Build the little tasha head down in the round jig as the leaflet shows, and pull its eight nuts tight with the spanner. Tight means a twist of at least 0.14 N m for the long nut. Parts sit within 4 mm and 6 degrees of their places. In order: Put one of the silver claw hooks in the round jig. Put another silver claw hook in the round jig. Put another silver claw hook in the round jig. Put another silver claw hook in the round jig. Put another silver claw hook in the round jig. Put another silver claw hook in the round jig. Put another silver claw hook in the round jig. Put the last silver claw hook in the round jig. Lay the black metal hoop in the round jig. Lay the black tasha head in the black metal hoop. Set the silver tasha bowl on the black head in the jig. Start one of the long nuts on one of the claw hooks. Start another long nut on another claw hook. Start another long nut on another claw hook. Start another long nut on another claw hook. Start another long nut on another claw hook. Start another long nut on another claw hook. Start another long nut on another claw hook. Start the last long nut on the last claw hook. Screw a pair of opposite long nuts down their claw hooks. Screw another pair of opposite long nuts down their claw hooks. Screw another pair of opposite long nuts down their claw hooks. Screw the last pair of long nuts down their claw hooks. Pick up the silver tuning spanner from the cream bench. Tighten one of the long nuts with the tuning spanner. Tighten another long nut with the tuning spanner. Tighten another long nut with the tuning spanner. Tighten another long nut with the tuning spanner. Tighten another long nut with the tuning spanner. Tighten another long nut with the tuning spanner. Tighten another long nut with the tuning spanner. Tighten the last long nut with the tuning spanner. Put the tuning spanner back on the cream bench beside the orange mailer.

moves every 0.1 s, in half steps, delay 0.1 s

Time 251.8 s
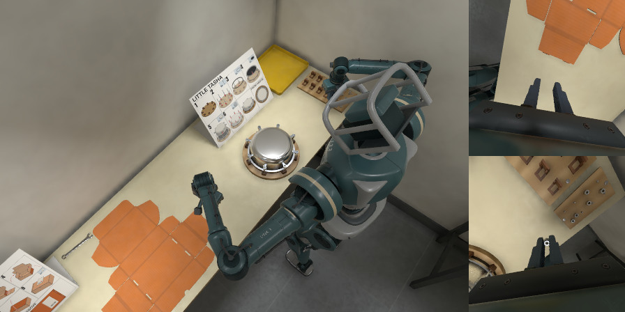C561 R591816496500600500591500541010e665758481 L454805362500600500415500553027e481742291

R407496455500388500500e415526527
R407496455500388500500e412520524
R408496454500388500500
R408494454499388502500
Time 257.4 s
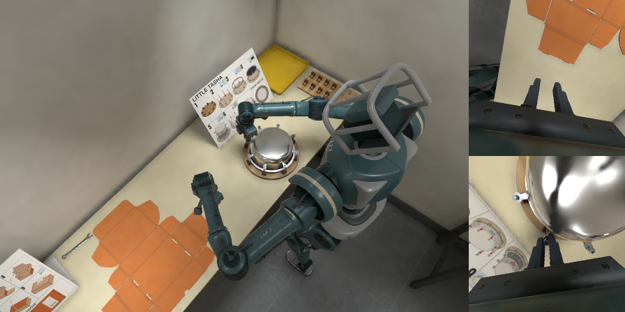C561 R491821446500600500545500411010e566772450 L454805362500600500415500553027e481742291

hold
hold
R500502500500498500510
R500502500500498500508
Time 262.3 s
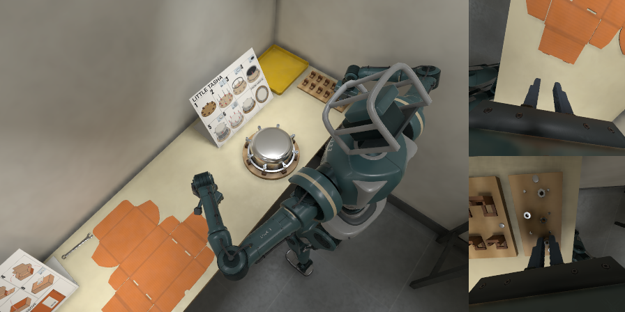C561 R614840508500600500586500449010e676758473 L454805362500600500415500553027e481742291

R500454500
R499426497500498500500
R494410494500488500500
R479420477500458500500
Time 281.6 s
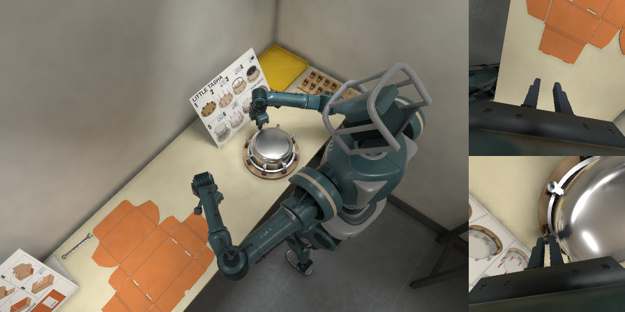C561 R505821464500600500539500408015e580779462 L454805362500600500415500553027e481741291

hold
hold
hold
R505482503
R518466509500498500500
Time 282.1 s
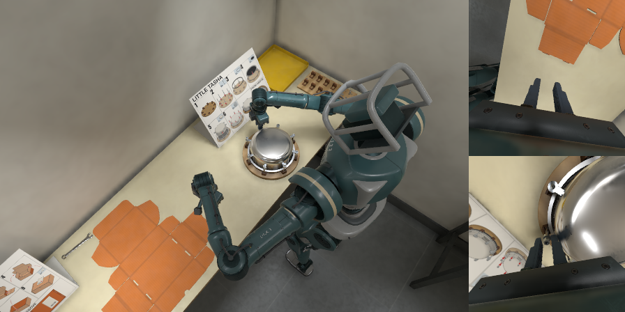C561 R505820464500600500539500408018e580780462 L454805362500600500415500553027e481741291

R548476525500494500500
R582492540500490500500e573518546
R602500548500488500500e594522550
R609502553499486497500e600518545
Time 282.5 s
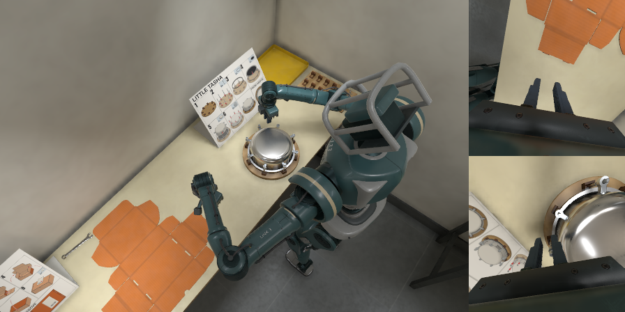C561 R518816470499600500544501410018e589781468 L454805362500600500415500553027e481741291

R607504552499486497500e600512537
R609502553498488499500e610492544
R609504553498488499500e613484539
R610508551499486497500e610486525
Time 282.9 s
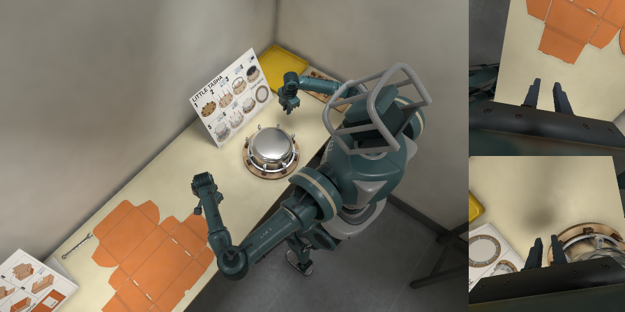C561 R542816482499600500553501415018e612783478 L454805362500600500415500553027e481741291

R608510550500486500500
R606508551500488500500
R609508553498488499500
R607508552499486497500
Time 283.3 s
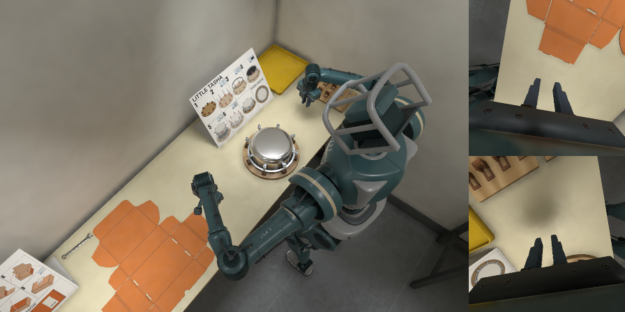C561 R566818494499600500561501421018e636780481 L454805362500600500415500553027e481741291

R604508552501486498500
R607508552500488500500
R607508552498488499500
R607508552498488499500
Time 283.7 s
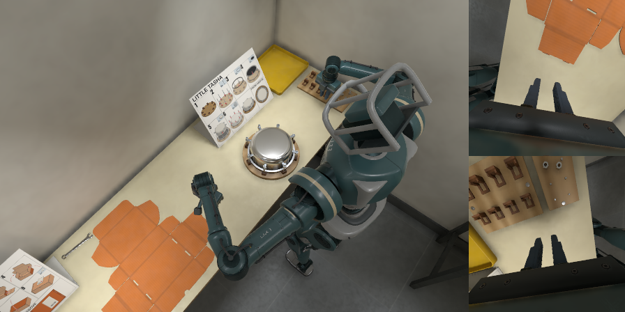C561 R590820506500600500569500427018e658772479 L454805362500600500415500553027e481741291

R604508552500488500500
R604510552500486500500
R599516549500488500500
R591524543501490498500
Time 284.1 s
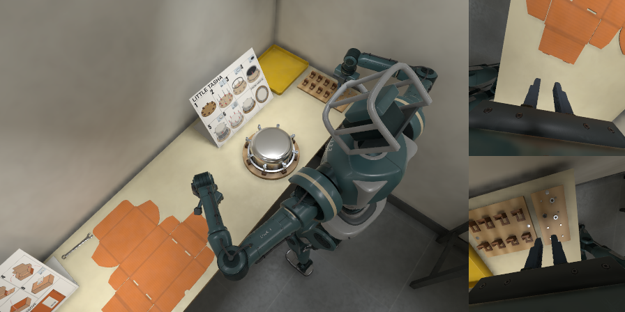C561 R613823517500600500576500435018e673761474 L454805362500600500415500553027e481741291

R566540531501492498500
R540554519500494500500
R519550510
R507536504
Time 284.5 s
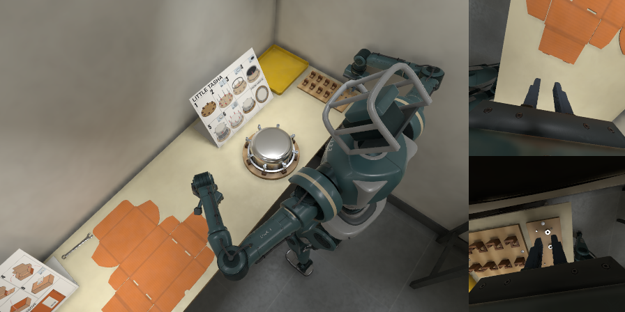C561 R626832524500600500579500439018e678758472 L454805362500600500415500553027e481741291

R500520500
hold
hold
hold
R500508500
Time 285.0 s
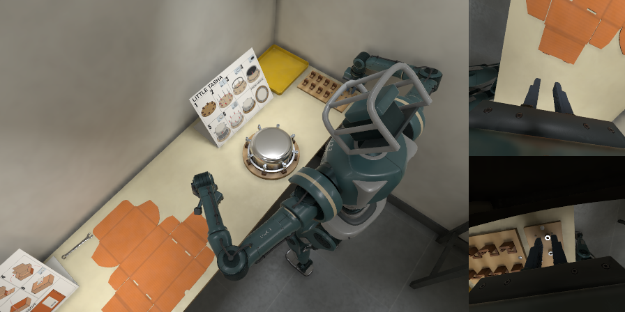C561 R627836524500600500579500439018e677760472 L454805362500600500415500553027e481741291

R501518498
R501520498497502501500
R501516498
R500510500
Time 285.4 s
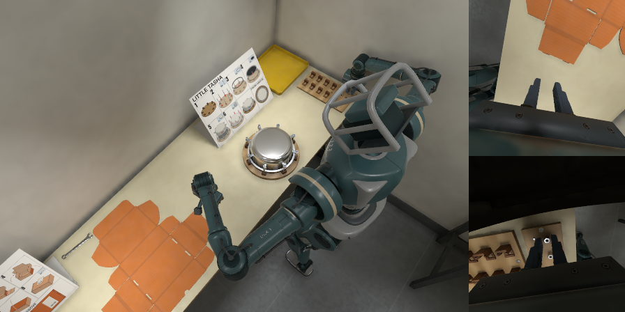C561 R627839524500600499578500438018e677761472 L454805362500600500415500553027e481741291

R500504500500500500482
R500500500
hold
hold
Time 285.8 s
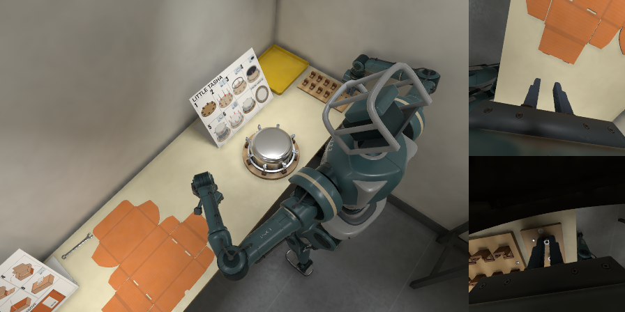C561 R627840524500600499578500438011e676762472 L454805362500600500415500553027e481741291

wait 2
R500478500
R500454500
R498426499500498500500
R496410492500488500500
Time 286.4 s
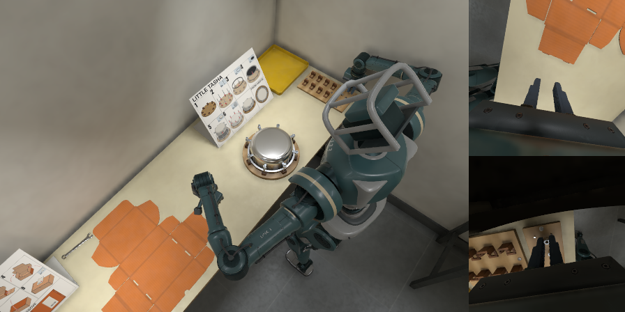C561 R627835524500600499578500438010e677759472 L454805362500600500415500553027e481741291

R480418475500458500500
R464442457500426500500
R454466446499402502500
R450486441497390501500
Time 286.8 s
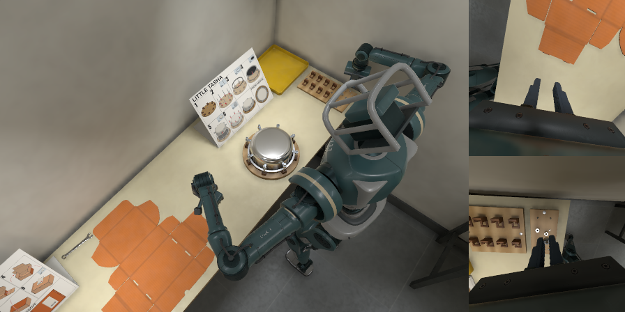C561 R622818518500600500594501466010e680751471 L454805362500600500415500553027e481741291

R448496437498386499500
R448496437500386500500
R447496439500388500500
R447496439498386499500
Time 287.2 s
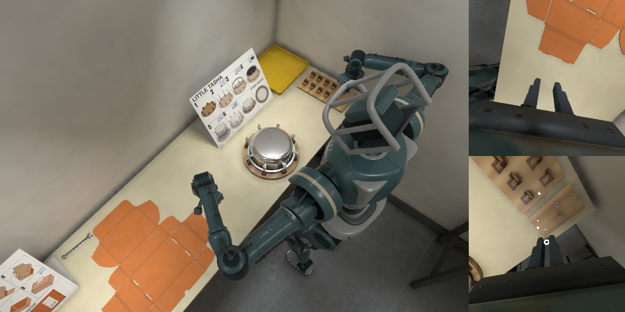C561 R611816505500600500587500549010e679754472 L454805362500600500415500553027e481741291

R447496439498386499500
R447496439499386502500
R447496439499386502500e466528516
R448496437498386499500e459532518
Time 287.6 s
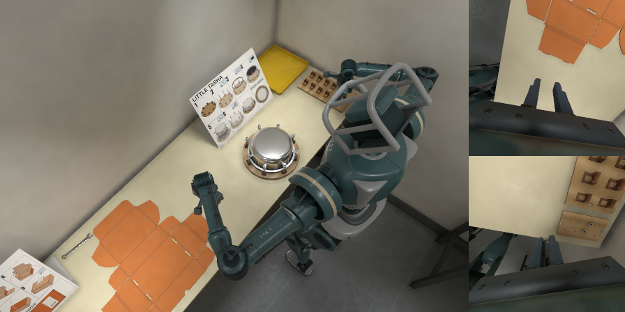C561 R599814491500600500518500598010e673761475 L454805362500600500415500553027e481741291

R448496437498388499500e452536518
R447496439500386500500e447534518
R447496439499386502500
R447496439499386502500
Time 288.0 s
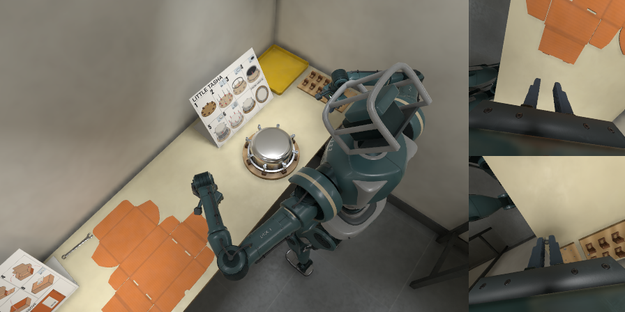C561 R588813477500600500436500577010e663768479 L454805362500600500415500553027e481741291

R447496439500386500500e431518521
R447496436500384500500e424504524
R447496439498386499500e423490526
R447498439498386499500e419488521
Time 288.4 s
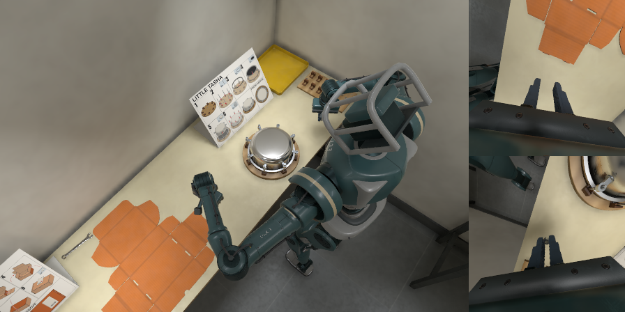C561 R576813463500600501400500499010e647772483 L454805362500600500415500553027e481742291

R445498438497386501500e415488516
R447500439499388502500e415482513
R447500439499388502500
R447500439498386499500
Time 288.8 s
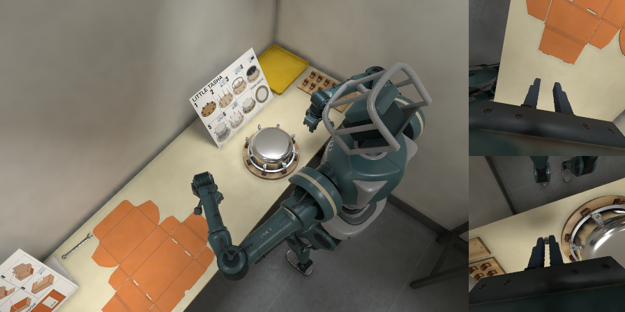C561 R564812449500600500437500423010e628769487 L454805362500600500415500553027e481742291

R448500437498386499500
R448500437499388502500e413472490
R453504445499398502500e421466489
R459510454499412502500e434480483
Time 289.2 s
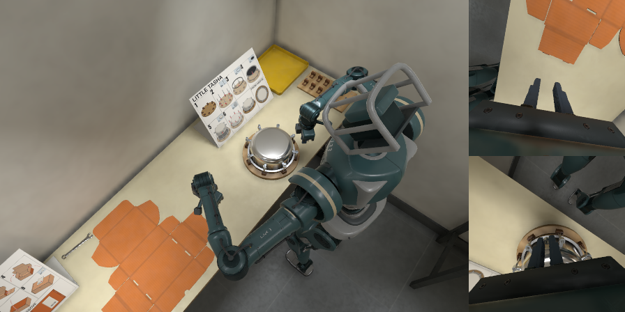C561 R553812435500600500518500402010e608766485 L454805362500600500415500553027e481742291

R475520472497446501500
R491526489498478499500
R499520497500494500500
hold
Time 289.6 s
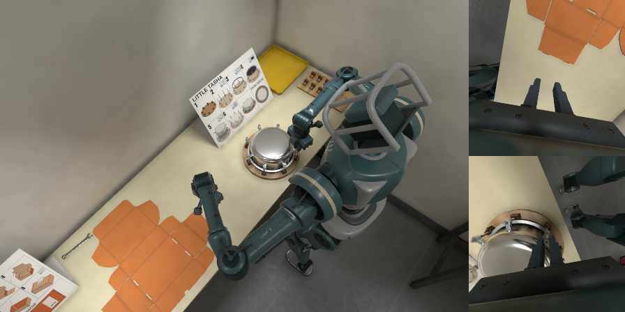C561 R547816428501600500559500419010e599765483 L454805362500600500415500553027e481742291

hold
hold
R500508500
R497514501
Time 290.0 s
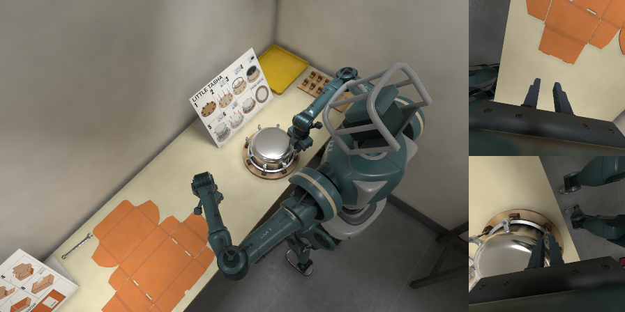C561 R547817428500600500559500420010e599765482 L454805362500600500415500553027e481742291

R497514501
R500512500500508500500
R500508500500550500500
R500504500500594500500
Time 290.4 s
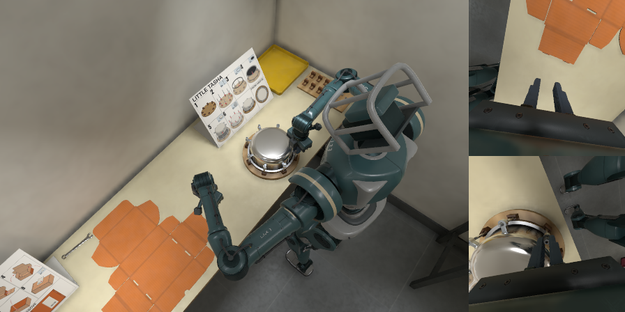C561 R547820428500600500557500418010e599767482 L454805362500600500415500553027e481742291

R500504500500614500500
R502504501502618501500
R502504501502620501500
R500504500500618500500
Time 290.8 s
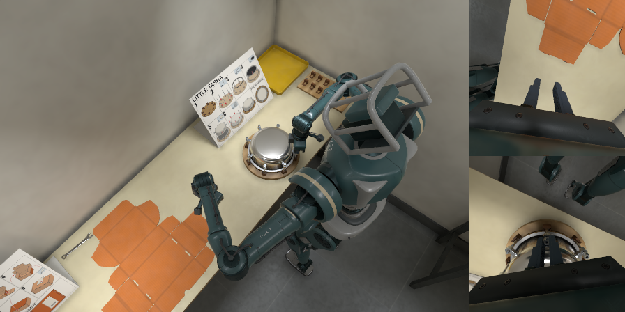C561 R547820428500600500482500402010e601772480 L454805362500600500415500553027e481742291

R500504500500620500500e504516493
R500504500500620500500e502506497
R502504501500618500500e502500501
R502504501500618500500e501504498
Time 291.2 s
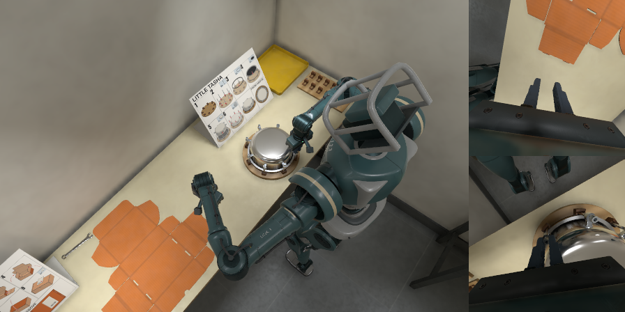C561 R547820428499600500412500453010e602776479 L454805362500600500415500553027e481741291

R500504500500618500500e500502500
R501504498500618500500e501502498
R501504498500618500500e500500500
R501504498500620500500e499496502
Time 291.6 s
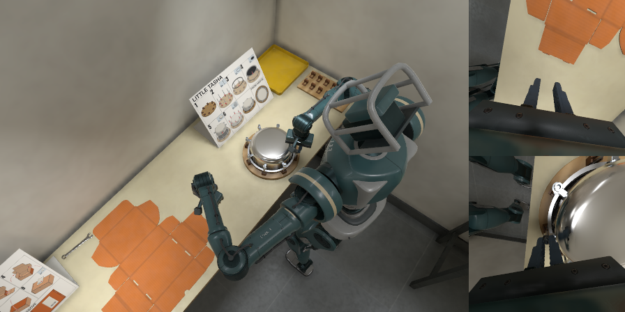C561 R547820428500600500408499539010e602776479 L454805362500600500415500553027e481741291

R500502500500618500500e500502500
R500502500500618500500e500502500
R500502500500618500500e501502498
R500502500500618500500e502500501
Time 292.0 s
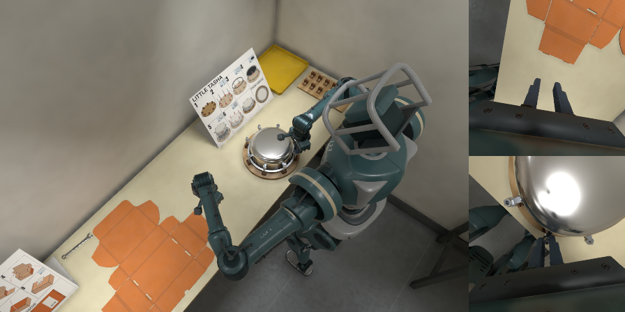C561 R547820428500600500474500596010e602776479 L454805362500600500415500553027e481742291

R500502500499618502500e501502498
R500502500500618500500e500502500
R500502500500618500500e499504497
R500502500502618501500e500500500
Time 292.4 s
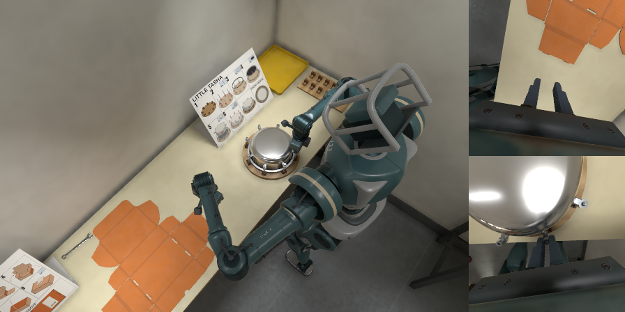C561 R547820428500600500559500581010e602776479 L454805362500600500415500553027e481742291

R500502500502618501500e501502498
R500502500500616500500
R500502500500616500500
R500500500500608500500e505530484
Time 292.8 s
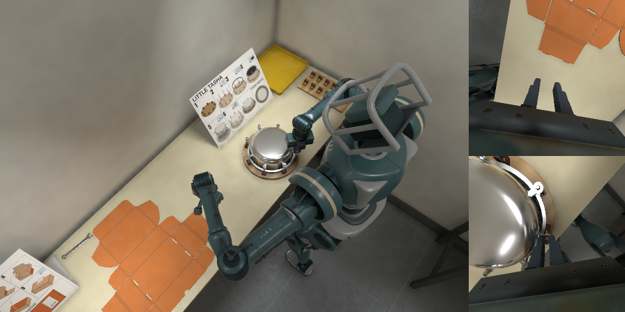C561 R547820428500600500600500503010e602778478 L454805362500600500415500553027e481741291

R500500500500566500500
R500500500502522501500
hold
R500500500500500500500
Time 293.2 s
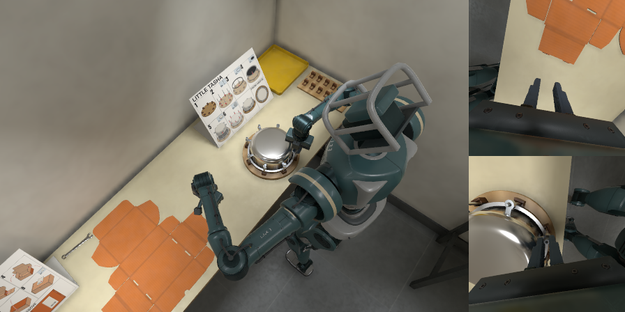C561 R547820428500600500588500453010e603782475 L454805362500600500415500553027e481742291

R499500502500500500510
R499500502500500500508
hold
hold
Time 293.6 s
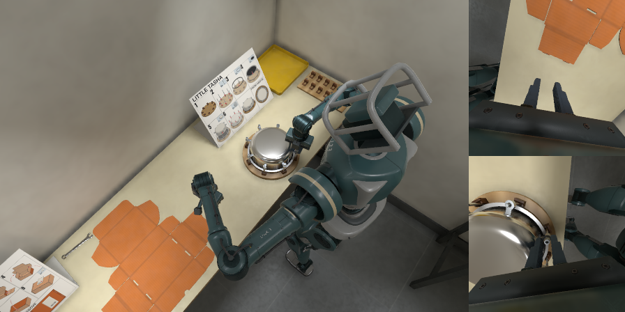C561 R547820428500600500588500453018e603782475 L454805362500600500415500553027e481742291

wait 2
R506484506500498500500
R516470520500494500500
R537480549500488500500
R559500577498480499500
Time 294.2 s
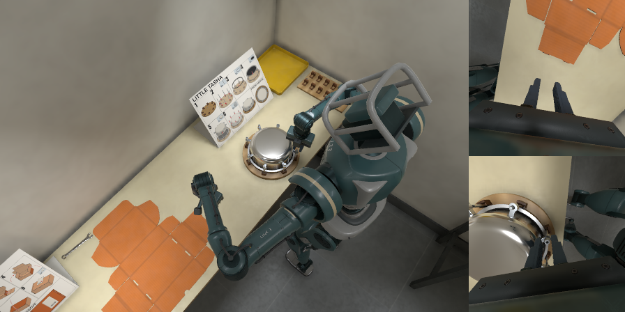C561 R548817430500600500589501455018e604781477 L454805362500600500415500553027e481742291

R572508593498476499500
R575508597500476500500
R576508598500476500500e627452519
R578508600500474500500
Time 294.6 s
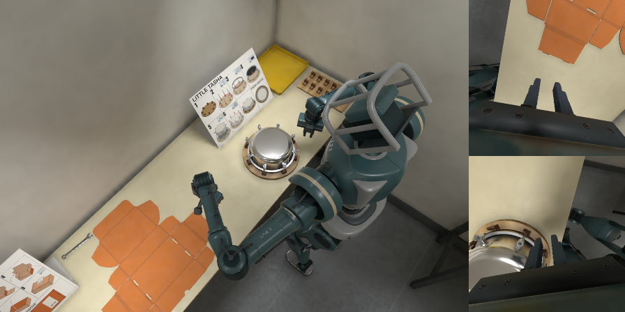C561 R563818449499600500595500470018e629775485 L454805362500600500415500553027e481742291

R577508601500474500500
R575508600498474499500
R575508600500474500500
R578510600501474498500
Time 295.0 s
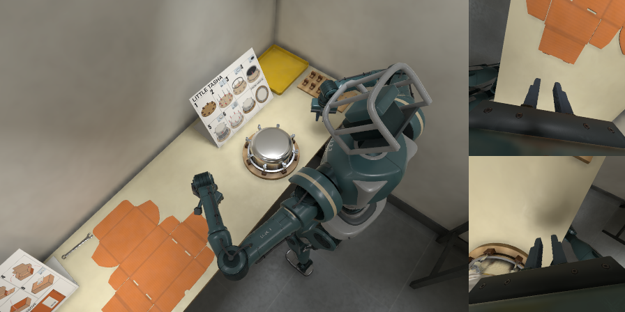C561 R579819472499600499599501489018e655764484 L454805362500600500415500553027e481742291

R576508598500474500500
R574508602500474500500
R575508600500474500500
R575510600500474500500
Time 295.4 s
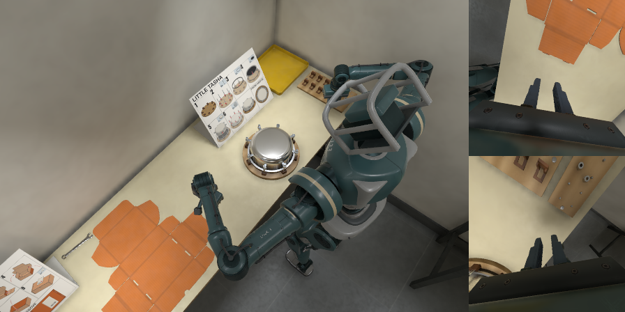C561 R596821494499600499600501509018e670755479 L454805362500600500415500553027e481742291

R573514596500476500500
R567520590500476500500
R551538567503482499500
R533556544503488499500
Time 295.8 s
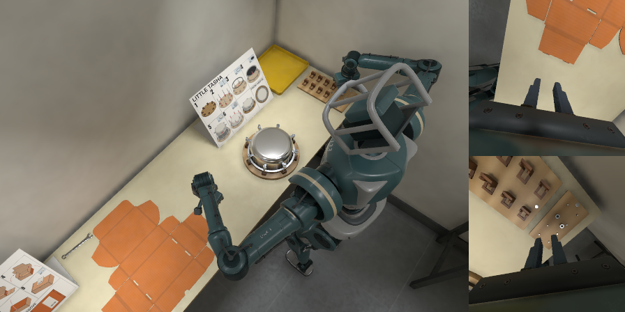C561 R612825516499600498596501527018e674752476 L454805362500600500415500553027e481742291

R516554520
R503540507500498500500e488508507
R499520502
R500506500
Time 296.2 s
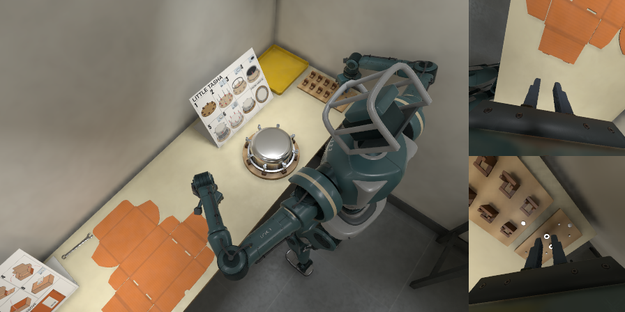C561 R617836522499600499595501532018e672755477 L454805362500600500415500553027e481741291

hold
hold
R497516501503500499500
R497528501
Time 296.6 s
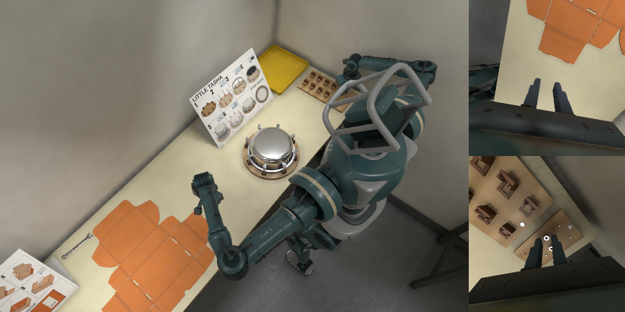C561 R617836522499600499595501533018e672755477 L454805362500600500415500553027e481741291

R500522500
R502506501502500501482
R500500500
hold
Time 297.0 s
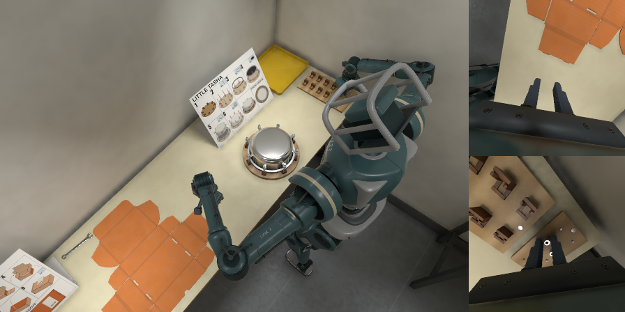C561 R617840522499600501595501533012e671756477 L454805362500600500415500553027e481741291

hold
hold
hold
R500480500
R500456500
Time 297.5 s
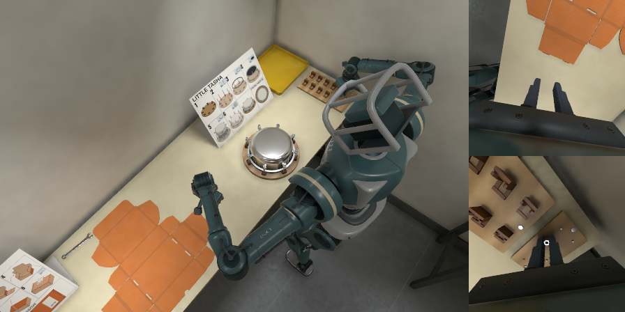C561 R617840522499600501595501533010e671756477 L454805362500600500415500553027e481741291

R498428499500498500500
R493412496498490499500
R475418483498462499500
R452434471500432500500
